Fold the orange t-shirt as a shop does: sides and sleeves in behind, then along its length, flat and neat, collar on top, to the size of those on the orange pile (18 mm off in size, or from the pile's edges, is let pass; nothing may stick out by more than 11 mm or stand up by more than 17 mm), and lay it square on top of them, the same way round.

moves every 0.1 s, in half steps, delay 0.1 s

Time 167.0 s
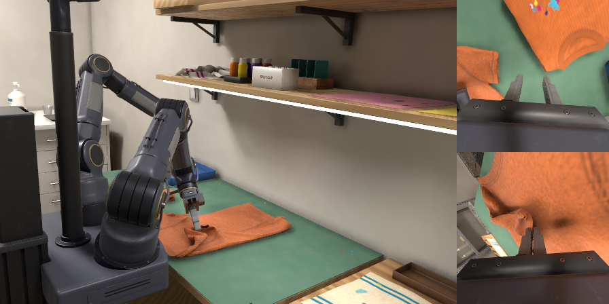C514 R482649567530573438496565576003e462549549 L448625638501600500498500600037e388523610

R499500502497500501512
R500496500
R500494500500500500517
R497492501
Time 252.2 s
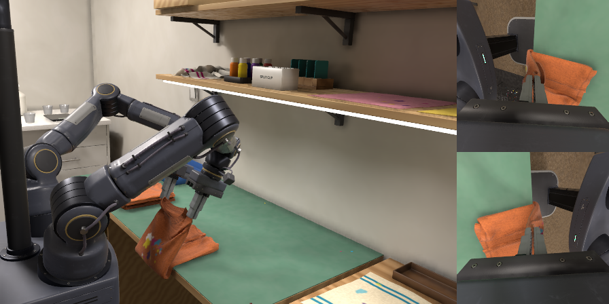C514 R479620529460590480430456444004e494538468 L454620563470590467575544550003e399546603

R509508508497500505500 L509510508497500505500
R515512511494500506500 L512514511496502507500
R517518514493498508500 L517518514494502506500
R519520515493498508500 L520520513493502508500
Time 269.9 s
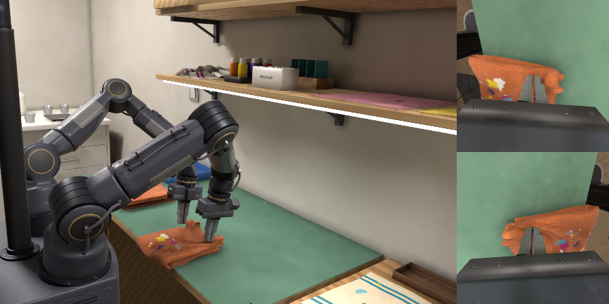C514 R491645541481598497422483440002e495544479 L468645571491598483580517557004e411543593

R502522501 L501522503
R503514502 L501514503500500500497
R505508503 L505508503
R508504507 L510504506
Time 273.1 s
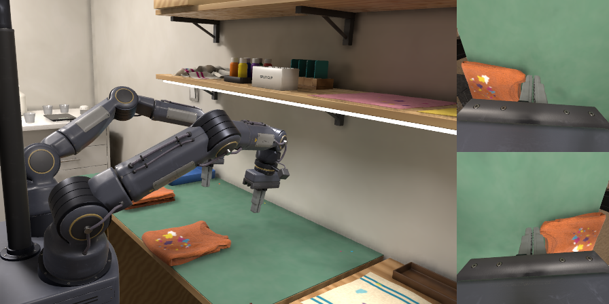C514 R527622548483599498421485441002e496548483 L486622604494599485580514558003e415548593

hold
R493498496e506506494 L496498495
R485500494e504500489 L491500488501500498500
R474502490503500499500 L483502477
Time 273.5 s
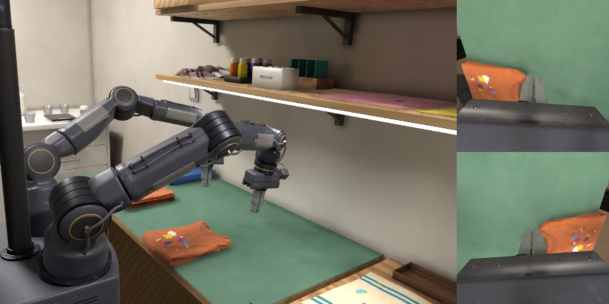C514 R526622547483599498421486441002e497548481 L485622602494599485581514558003e414547593

R461504487 L476504468501500498500e475484507
R450506483501500498500 L471506458501500498500
R441508483502500497500 L465508453502500497500
R434510479 L460510445
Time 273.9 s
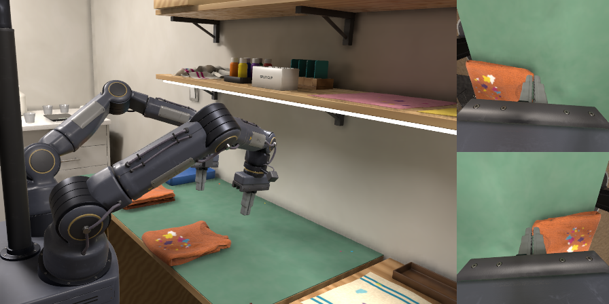C514 R517623545484599499421487440002e496544477 L480623596495599486581512558003e409543594

R426512477504500497500 L455512438502498497500
R426514477504502497500 L456514436503498495500
R424514476504502497500 L454516435
R424516476504500497500 L454518435500500496500
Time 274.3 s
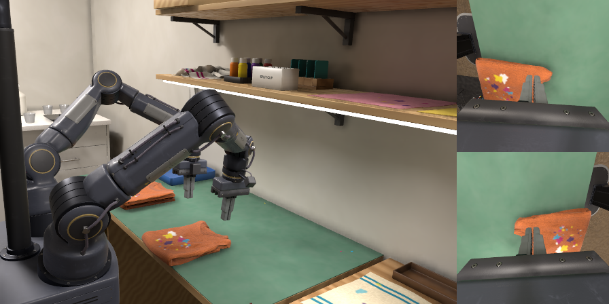C514 R500627540487599503420491441002e491534469 L470627581498599488581509559003e401533592

R426520477505500496500 L455518438501500494500
R432520478 L458520444503500495500
R438520479504500497500 L462520449502500497500
R446522481505500496500 L466522454502500497500
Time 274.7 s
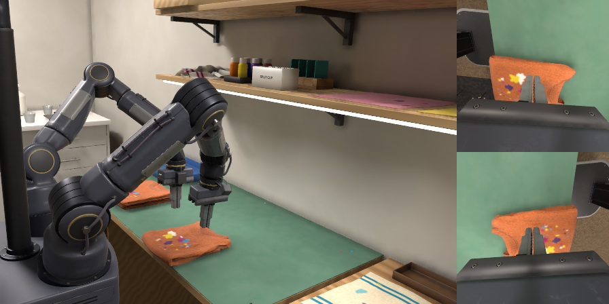C514 R486631535490599505420495441002e487529467 L461632569502599489581505559003e397528589

R452522483505500496500 L469522462503500495500
R462522486502500497500 L474522469503500495500
R470524488502500497500 L480524475503500495500
R481526489504500497500 L484526484
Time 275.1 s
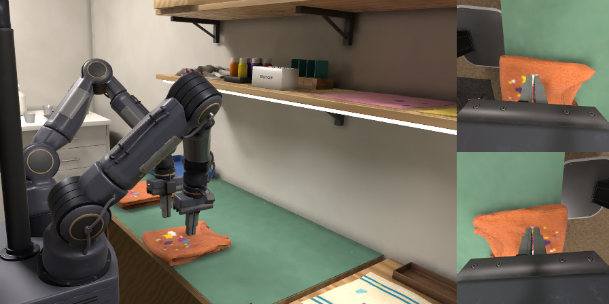C514 R478636532493599507420498441002e485527468 L456636562506599491581501559003e397526587

R487528490 L488528489
R488532493 L491532492
R490538494 L491538495
R493536496 L491536495
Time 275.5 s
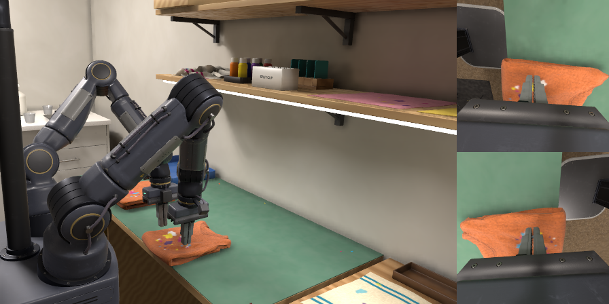C514 R475644531493599509420500441002e486529472 L453644560506599491581500559003e401528586

R494532494 L493534496
R492526493e508514514 L492526493
R491518492e506510510 L492516493
R487508490e500502504 L487508490
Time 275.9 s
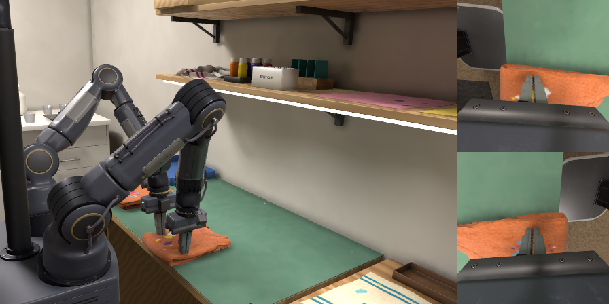C514 R474650530493599509420500441002e487531475 L452650559506599491581500559003e404530586

R484502488e495496502 L484504488
R483500486e493494501 L480500487
R481500485e495494502 L481498485
R482498487e495494502 L483498486
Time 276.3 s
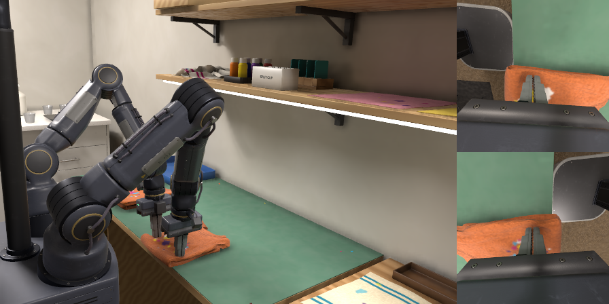C514 R471650527493599509420500441002e486530475 L449651557506599492581500559003e405529585

R485496489501500498500e493494501 L487498490501498498500
R491486495502500497500 L490488494502498497500
R495474497503502495500 L496474495503500495500
R495460497504502493500 L496460495506500494500
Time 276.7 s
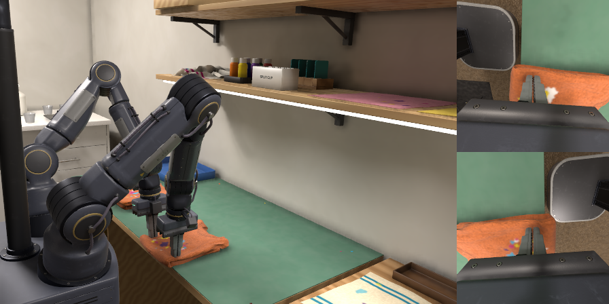C514 R468648526495599510419502441002e484528475 L447649556508599492580498560003e404527583

R496452495506500494505 L495452497507500492505
R494452494508500491500 L493452496508498491500
R494458494510502487508 L494458494509498489508e462468478
R488462493511502485500 L489462491511498485500
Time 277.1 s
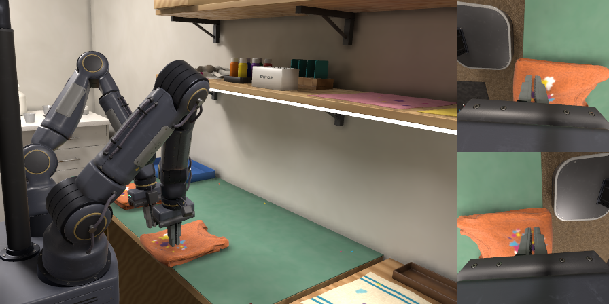C514 R467639525502599515419510442010e478521469 L446639555514599498579490560011e396520579

R485466489511502485504 L485464489511498485504
R482468487511502485500 L482466487511498485500
R481470485510502487503 L480470487511498485503
R481472485509502489500 L481474485510498487500
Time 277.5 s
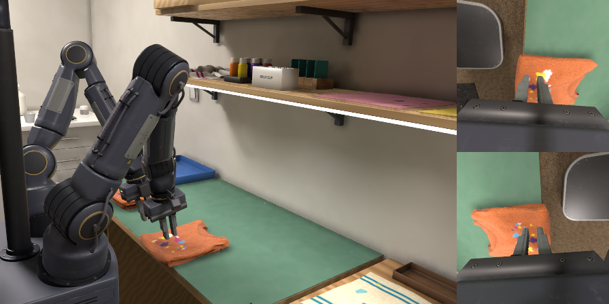C514 R464631523513596523420524445017e466512463 L442631552526596506576475560018e386511569

R483478486509502489500 L483478486508498491500
R485482489508502491500 L485482489507500492500
R487486490504500493503 L486486492506500494500
R491490492503500495500 L491490492503500495500
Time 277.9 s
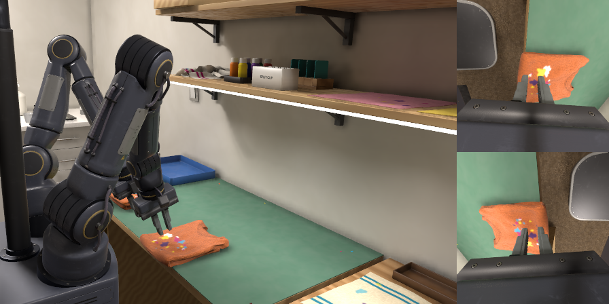C514 R461627520520594528422533447020e460509459 L439627550532594511574467559018e381508565

R493494496 L494494494502500497503
hold
R497498498
hold
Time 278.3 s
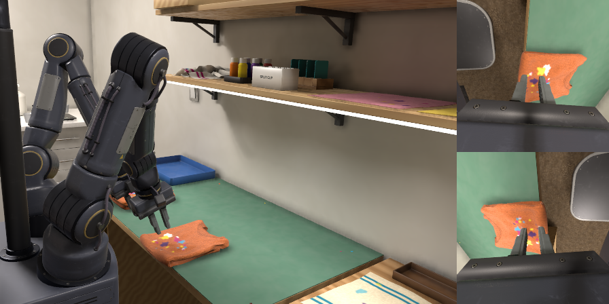C514 R460627520521593528422534447020e459508459 L439627550534593512574466558021e380508564

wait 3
R500498500 L498498499
R502498501 L500498500 B499500500
R503498502 L502498501 B498500500
R503500502 L503498502 B496500500
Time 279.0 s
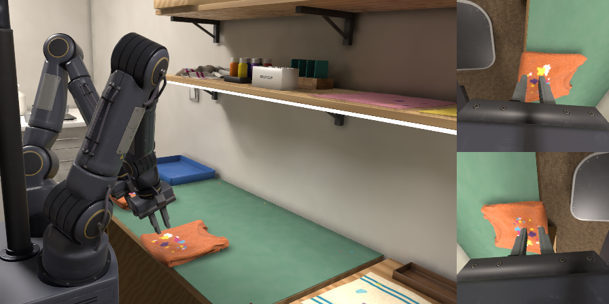C514 R460626520521594528422534447020e459508459 L439627550534593512574466558021e380508564

R506500506 L506500506 B495500500
R508498507 L508500507 B494500500
R509498508 L511498509 B493500500
R511500509 L513498510 B492500500
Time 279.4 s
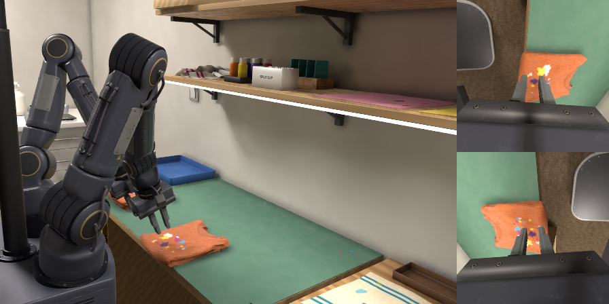C514 R460626520521593528422534447020e458508458 L439627550534593512574466558021e379508563

R513500510 L513500510 B490500500
R516498512 L515500511 B489500500
R516498512 L516498512 B489500500
R518498513 L517498514 B488500499
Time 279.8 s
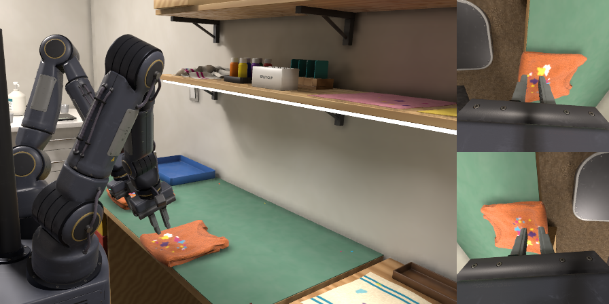C514 R460627520521594528422534447020e456509456 L439627550534593512574466558021e377509562

R521498516 L521498516 B487500499
R519498515 L520498513 B486500500
R521498516 L523498515 B486500500
R523500515 L522500517 B485500500
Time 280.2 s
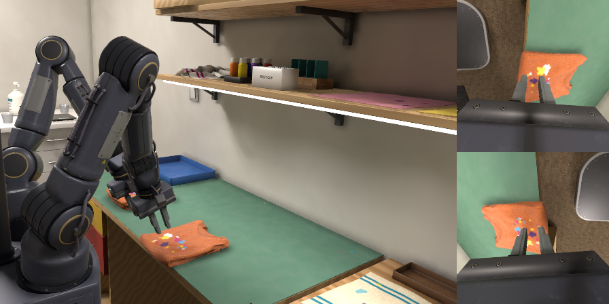C514 R460626520521594528422534447020e454510455 L439627549534593512574466558021e375510560

R524500518 L524498518 B484500500
R524498518 L524498518 B484500500
R526498519 L526498519 B483500499
R528498520 L526498519 B483500499
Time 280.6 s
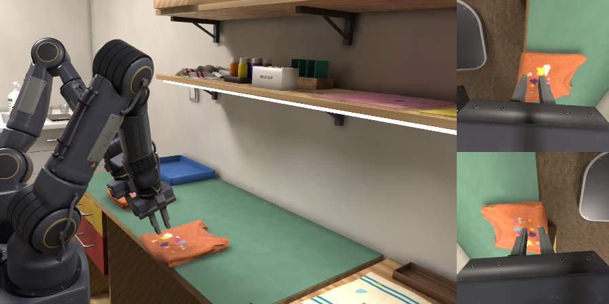C514 R461626520521594528422534447020e450512452 L439627550534593512574466558021e371512558

R526498519 L524498518 B483500500
R526498519 L526500519 B483500500
R526498519 L528500520 B483500500
R526500519 L526498519 B483500500
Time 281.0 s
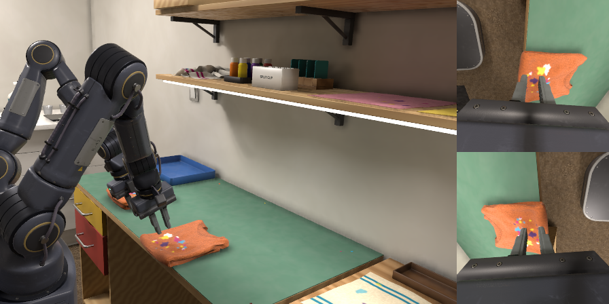C514 R461626520521594528422534447020e448514450 L439627549534593512574466558021e369513557

R528500520 L526498519 B483500500
R524498518 L524498518 B483500500
R526498519 L526500519 B483500500
R525498516 L524498518 B484500499
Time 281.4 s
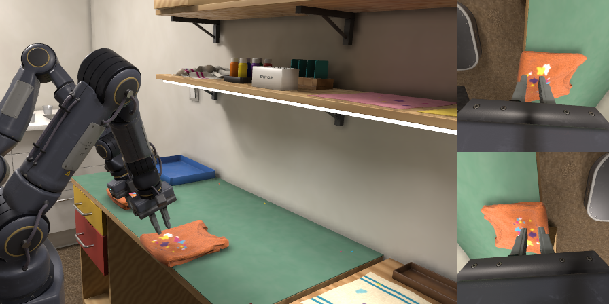C514 R461627520521594528422534447020e446517447 L439627550534593512574466558021e366516555

R522498517 L524498518 B485500499
R524498518 L524500518 B484500500
R522498517 L522498517 B485500500
R520498513 L521498516 B486500500
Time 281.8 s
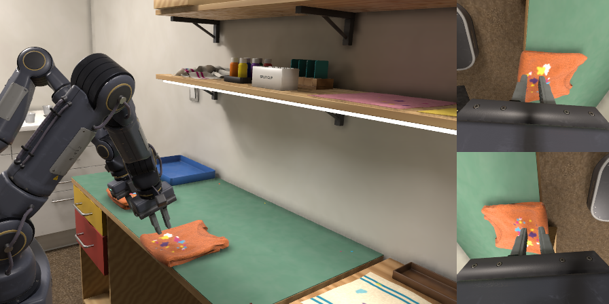C514 R461626520521594528422534448020e443519445 L439627549534593512574466558021e363518554

R520498513 L520498513 B487500500
R520500513 L518498513 B488500500
R516498512 L515498511 B489500500
R515498511 L516500512 B489500500
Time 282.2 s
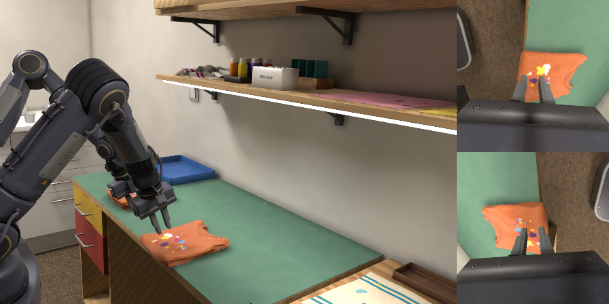C514 R461626519521594528422534448020e441522443 L439627549534593512574466558021e360521552

R513500510 L513498510 B490500500
R511498509 L511496509 B492500499
R509498508 L509498508 B493500499
R509498508 L509500508 B494500500
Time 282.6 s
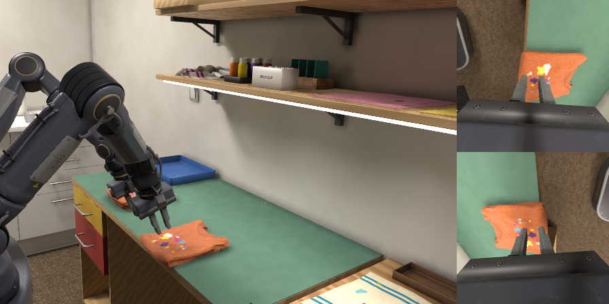C514 R461626519521594528422534448020e439523442 L439627549534593512574466558021e359522551

R506498506 L507500504 B495500500
R503498504 L503498502 B496500500
R502500501 L503498502
R500498500
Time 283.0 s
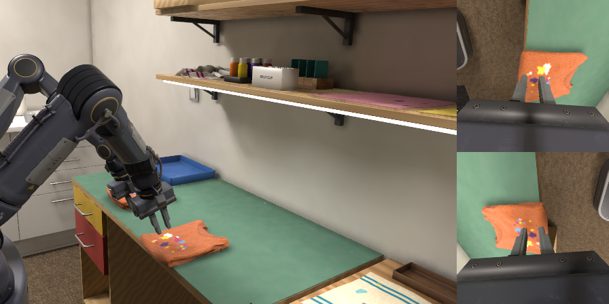C514 R461626519521594528422534448020e438524441 L439627549534593512574466558021e358523550

hold
hold
hold
hold
hold
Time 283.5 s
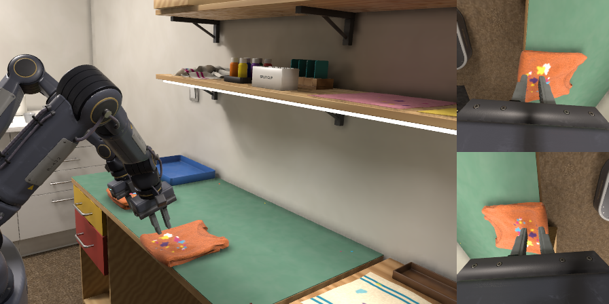C514 R461626519521593528422534448020e438524441 L439627549534593512574466558021e358523550

hold
Re499506497 Le497506501
R498498499
Re498512495 L498496499e493512501
Re498514492 Le491514500
Re498516492 Le491516500
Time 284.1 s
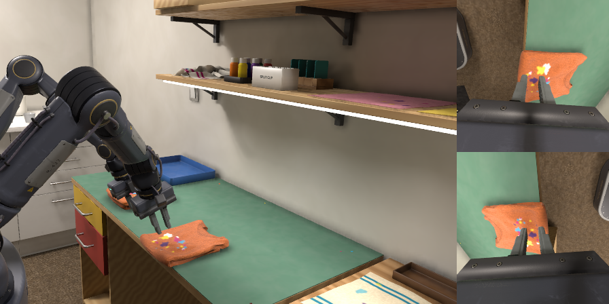C514 R461626519521593528422534448020e438525440 L439627549534593512574466558021e357524550

Re498514492 Le493516501
R498498499e496516491 Le491518500
Re494520490 Le489520499
R498496499e495522488 Le488522498
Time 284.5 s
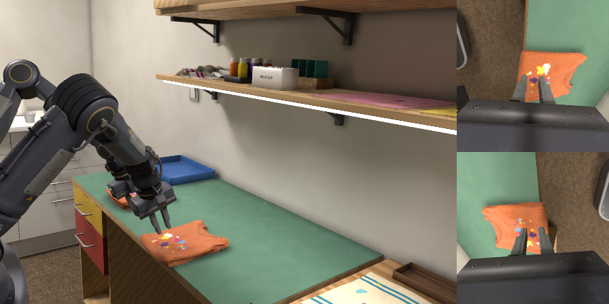C514 R461626519521594528422534448020e437528438 L439627549534593512574466558021e355528550

Re495524488 Le488524498
Re494524490 Le488526498
Re492526489 Le488526498
Re492528489 Le488528498
